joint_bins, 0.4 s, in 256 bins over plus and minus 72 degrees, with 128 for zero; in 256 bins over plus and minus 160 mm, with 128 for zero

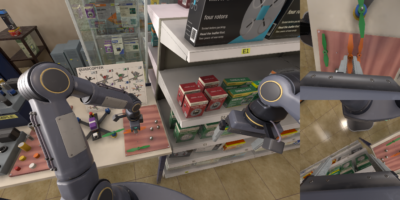R joints -18 -7 3 108 -18 87 23, 307 -205 305, 0 0 -100, 0 100 0, 110. L joints 8 32 15 113 -41 45 -27, 417 187 55, 0 0 -100, 91 42 0, 15. Torso joints 542. Base. Camera 51 18 701, 68 16 -72, 23 -97 0

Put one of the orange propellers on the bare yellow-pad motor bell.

128 128 128 128 128 128 128 255 151 105 127 137 138 129 99 0 128 128 128 128
